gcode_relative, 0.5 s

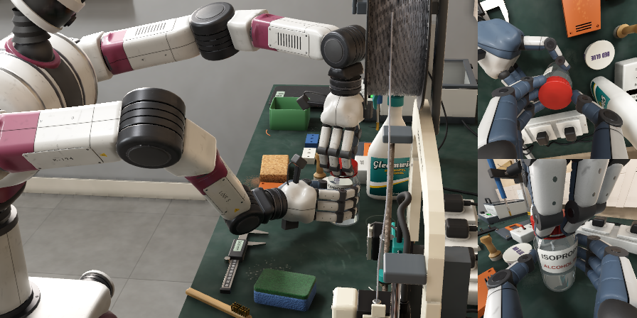R 779 88 825, 76 64 -14, 64 -77 1, 56, tips 0 -38 145, 23 35 146, 0 36 147, -23 36 146. L 785 97 888, 0 -1 -100, 34 94 -1, 46, tips 0 30 144, 23 -26 145, 0 -35 146, -23 -26 145. Camera 834 -1241 1496, -17 90 -41, 98 17 -4

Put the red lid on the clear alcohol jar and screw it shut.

T1 G91 G1 X0.0 Y0.0 Z0.0 A0.0 B0.0 C0.0 S41.6
T2 G91 G1 X1.7 Y-0.3 Z-0.4 A-0.1 B-0.4 C-37.0 S31.5
